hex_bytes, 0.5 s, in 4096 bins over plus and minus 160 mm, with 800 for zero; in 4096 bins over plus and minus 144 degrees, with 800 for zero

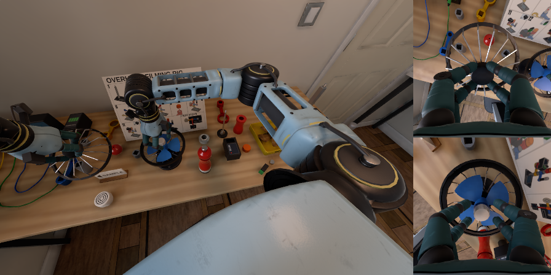R -176 435 299, -5 100 3, 31 -2 95, 37, tips 18 -26 131, 19 27 132, -19 28 132, -19 -27 132. L -398 349 203, -17 93 33, 90 0 44, 13, tips 20 14 129, 19 -15 130, -19 -16 130, -19 16 130. Base. Head -31 54. Camera 1386, 0 81 58, 100 0 0

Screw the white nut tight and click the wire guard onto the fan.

7FB7FA7FA8067FD4DDAC48008008008008008008007F37F5800800800800800800800800800FFF800800800800800800800800800800800800800800800800800
